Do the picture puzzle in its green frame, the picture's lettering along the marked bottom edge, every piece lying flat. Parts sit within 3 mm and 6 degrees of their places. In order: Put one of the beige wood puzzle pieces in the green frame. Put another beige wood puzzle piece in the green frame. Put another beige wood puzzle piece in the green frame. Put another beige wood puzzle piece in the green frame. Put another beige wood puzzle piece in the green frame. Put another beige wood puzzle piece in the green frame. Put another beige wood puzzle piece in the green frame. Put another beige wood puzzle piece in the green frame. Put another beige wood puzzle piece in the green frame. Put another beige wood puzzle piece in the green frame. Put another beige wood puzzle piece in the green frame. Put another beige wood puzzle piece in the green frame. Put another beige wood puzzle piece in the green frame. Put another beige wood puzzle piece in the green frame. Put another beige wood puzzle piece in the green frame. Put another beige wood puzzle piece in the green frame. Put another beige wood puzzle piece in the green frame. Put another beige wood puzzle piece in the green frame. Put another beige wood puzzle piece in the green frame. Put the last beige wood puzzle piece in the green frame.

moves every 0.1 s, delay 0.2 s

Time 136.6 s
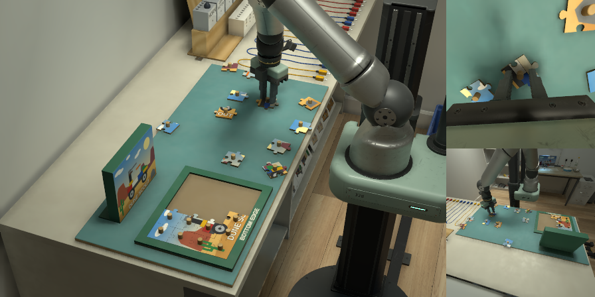C538 R533773656500600500570500429028e528652591

hold
R500500500500500500472
hold
hold
hold
R500497500
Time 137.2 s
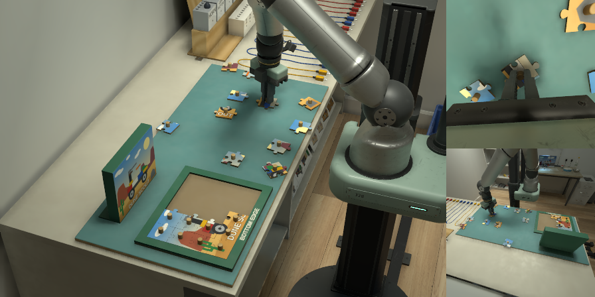C538 R533773656500600500570500429011e528652591

R500490500
R499483496500497500500
R497479490500493500500
R493481479500485500500
R489487465500475500500
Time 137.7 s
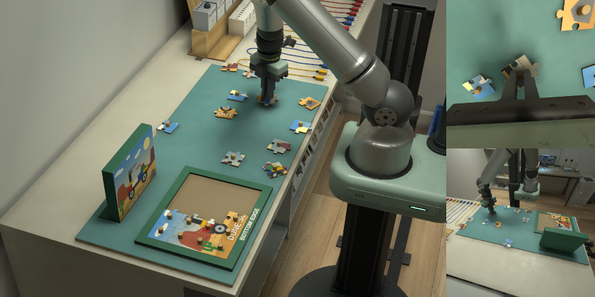C538 R532767654500600500574500432011e531647587

R485493453500467500500
R482497444500461500500
R481499440500458500500
R481500438499457500500
R481500438499457499500
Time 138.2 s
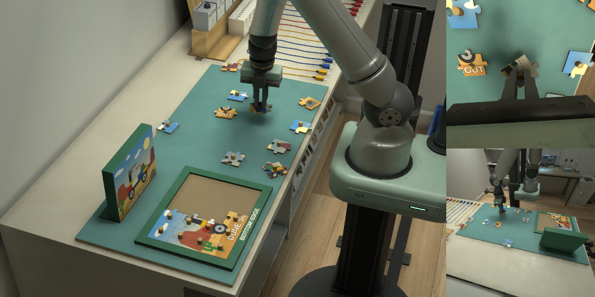C538 R524763627500600501600501492011e541635571

R481500439500457499500
R481500439500457500500
R480500439499457500500
R480500439499457500500
R481500438499457500500
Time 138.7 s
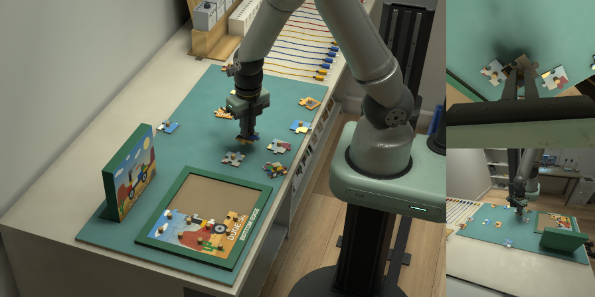C538 R514763593500600501572500569011e550629558

R481500439500458500500
R480500439500458500500
R480500439499457500500
R481500439499457500500
R482500442499460500500
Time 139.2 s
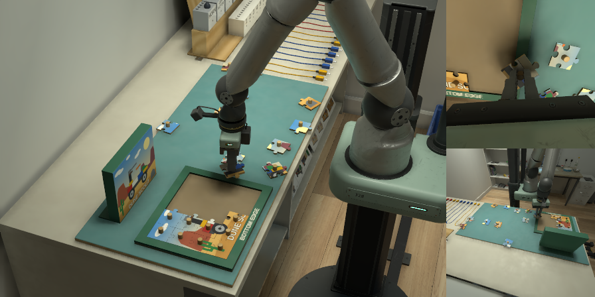C538 R503763558500600500496500600011e552629547

R484502449500464500500
R488505461500472501500
R492509474499482500500
R495512486499491500500
R498513495
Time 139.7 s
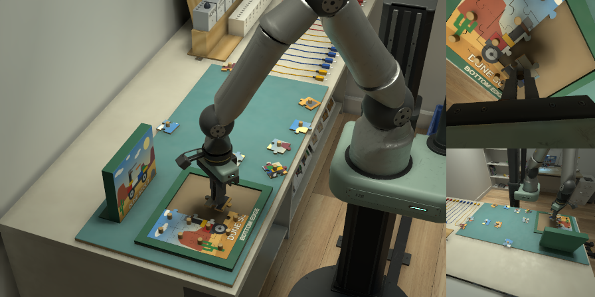C538 R496765533500600500440500580011e548633539

R500510499500499500500
hold
R500501501
hold
hold
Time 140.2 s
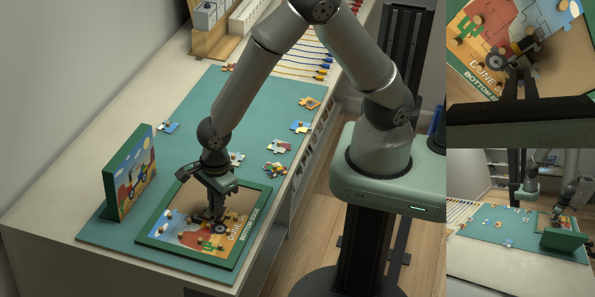C538 R495769532500600500437500578011e544635538

hold
R500501500500501500500
R500503500
R500504500
R500505500
R500505500
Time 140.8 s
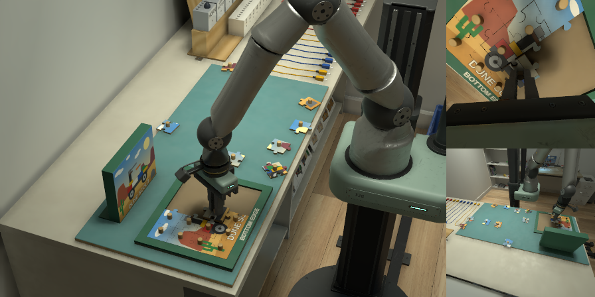C538 R495770532500600500438500578011e544635538

R500504500
hold
hold
R501500500500500500517
hold
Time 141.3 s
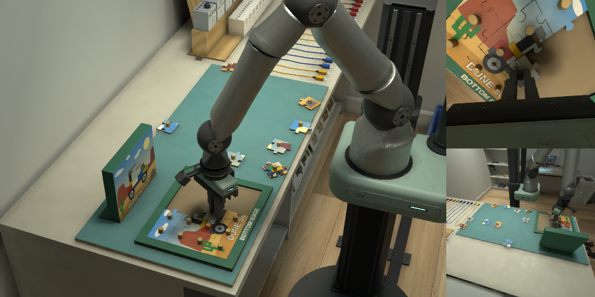C538 R495772532500600500438500578011e542636538

hold
hold
R499499500
R499493500
R500486501
R502484506500502500500
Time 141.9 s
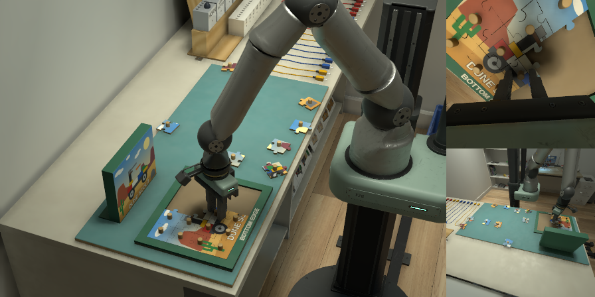C538 R495771532500600500438500578028e543636538

R503485515500506500500
R505489529500510500500
R507494542500514500500
R509497554500518500500
R510499560500520500500
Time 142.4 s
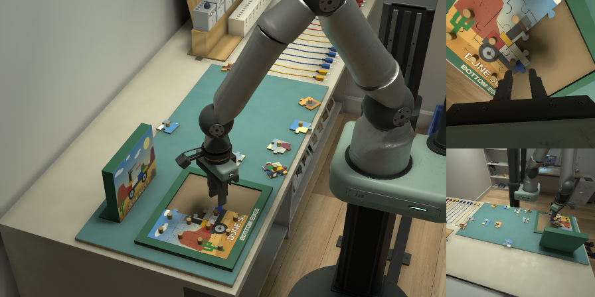C538 R497764542500600500447500585028e549631545

R511500562500521500500
R511501562500522500500
R511500562501521500500
R510500562501521499500
R510500562500521500500
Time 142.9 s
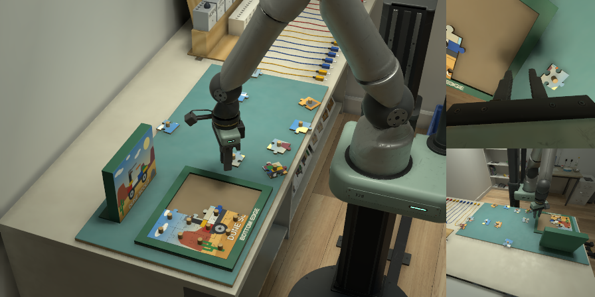C538 R502764575500600500485500599028e549629558

R511500562500521500500
R511500562500521500500
R510501562501521500500e489510522
R511500562501521500500
R511500562500521500500
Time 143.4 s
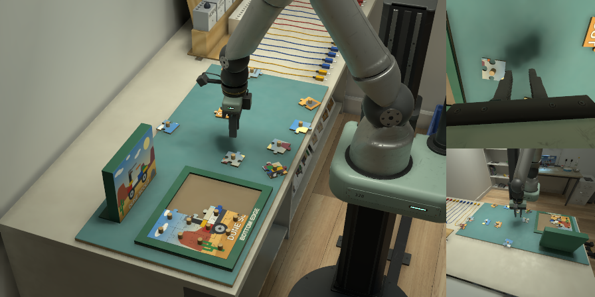C538 R508764610500600499525501597028e544633572

R510500563500521500500
R510500562501521500500
R511500561501521500500
R511500562500521500500
R511500563500521500500
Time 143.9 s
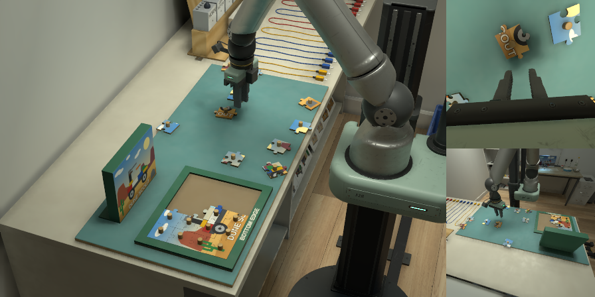C538 R514764645500600500562500578028e538642589

R511500562501521500500
R510500561501521500500
R510501561500521500500
R510501555500519501500
R508502547501516501500
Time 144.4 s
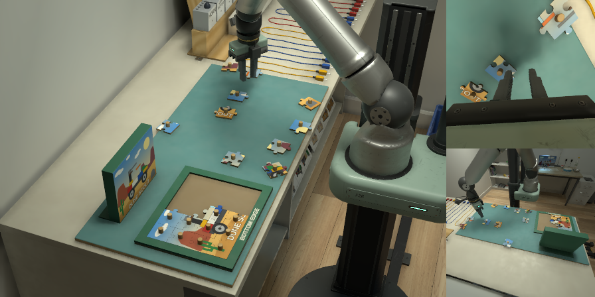C538 R519763680500600500588500547028e535657609

R505504533501511500500
R503507520500506500500
R502509509501503500500
R501511502
R500508499
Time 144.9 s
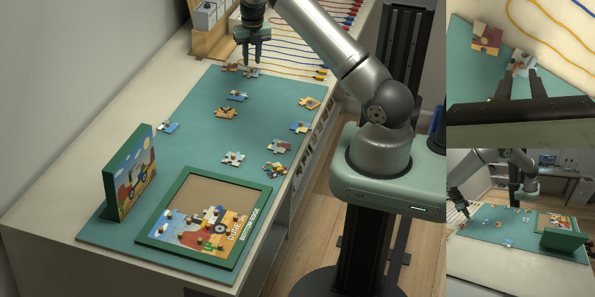C538 R522766700500600499597500525028e535668620

hold
hold
hold
R499505500
R499511500
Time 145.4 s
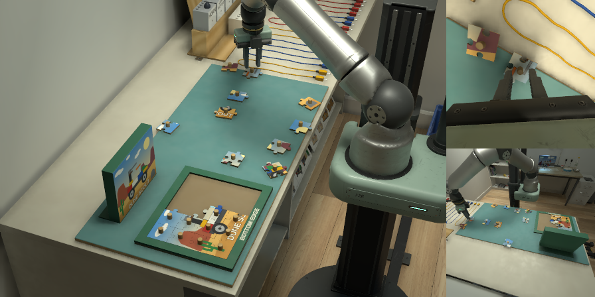C538 R523769700500600500597500525028e535669620

R500511500
R501508500
R500505500
hold
hold
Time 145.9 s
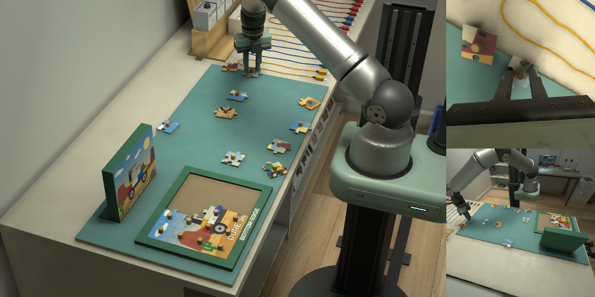C538 R522773700500600500597500525028e535671621

hold
R500500500500500500472
hold
hold
hold
R500496500
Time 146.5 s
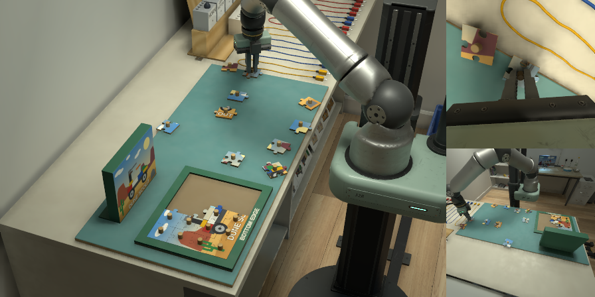C538 R522773700500600500597500525011e535671621

R500489500
R499482497500498500500
R498479490499495500500
R495482478499489500500
R491488465500481500500
R488493453500475500500
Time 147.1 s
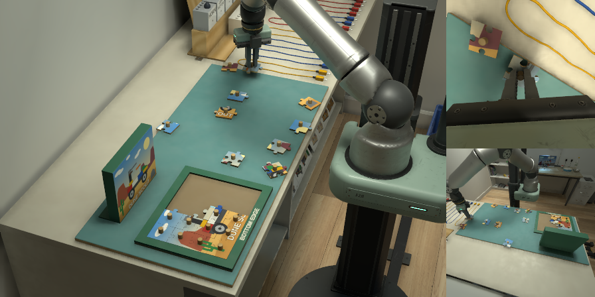C538 R522765696500600500595500531011e535663616

R486497445500470500500
R485499441500468500500
R485500439500467499500e503475466
R485500440499467499500e504477468
R485500440499468500500e507479471
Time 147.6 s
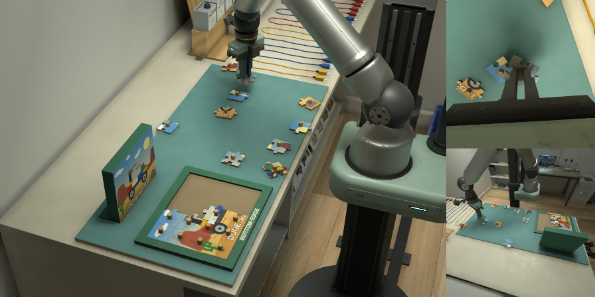C538 R515763668499600501566500575011e537647598

R485500440500468500500e509481472
R485500439500467500500
R485499440499467500500
R485499440499468500500
R485500440500468499500
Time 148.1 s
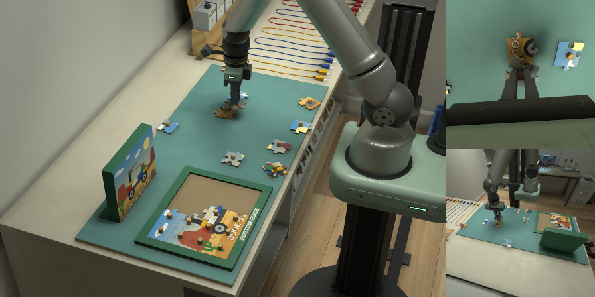C538 R507763634500600500507500600011e542636583

R485500440500468500500
R485500439500468500500
R485500440500467500500
R484500440499467500500
R484500440499468500500
